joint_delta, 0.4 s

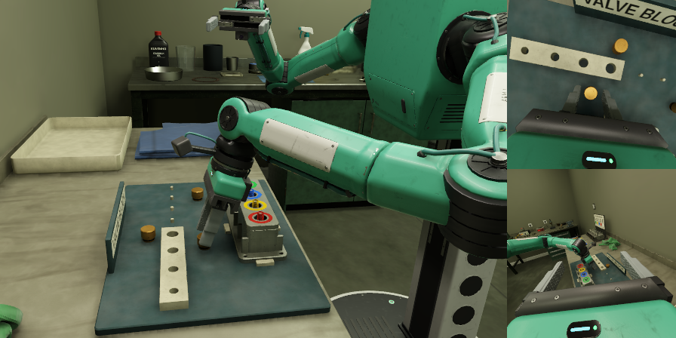R joints 45 49 -27 130 -86 45 -10, 496 -92 362, 32 94 -13, 95 -32 1, 110. L joints 60 54 -69 113 -124 83 59, 588 271 43, 33 2 -95, 4 -100 0, 42. Torso joints 610. Camera 624 942 424, -16 -92 -36, -99 16 3

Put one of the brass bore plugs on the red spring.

L494499498497494494501500
